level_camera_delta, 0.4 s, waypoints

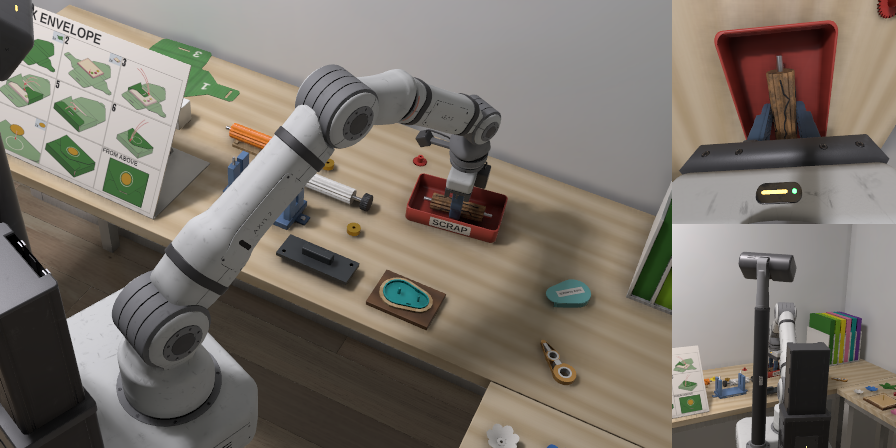R 307 1181 1252, 2 100 7, 32 -7 94, 32. Base. Camera 1205, 4 70 71, 100 -6 0

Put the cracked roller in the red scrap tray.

R500498500500500500510 B501500501
